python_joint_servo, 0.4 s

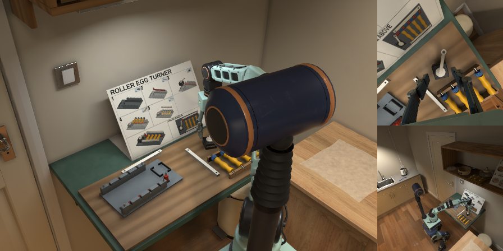R joints 51 47 42 75 -32 70 14, 559 -267 86, 0 0 -100, -36 -93 0, 68. Torso joints 299. Camera -390 561 1030, 64 -49 -59, -60 -80 1
arm.servo_j([0.895, 0.828, 0.741, 1.303, -0.556, 1.217, 0.244])
arm.gripper.move(0.068)
torso.move(0.299)

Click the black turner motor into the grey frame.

arm.servo_j([0.905, 0.865, 0.742, 1.343, -0.594, 1.157, 0.269])
